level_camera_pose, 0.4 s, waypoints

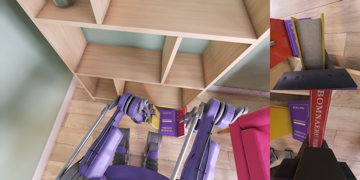R 397 1091 237, -9 100 -3, 99 8 -14, 33. L 162 1115 284, 38 92 -12, -91 39 12, 32. Head 8 64. Camera 1269, 0 90 44, 100 0 0
R599773309491600497599508486033 L541779321538592488409539512032 E500500

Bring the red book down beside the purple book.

R594766310485599498598515486000 L538781321540591488410542512000
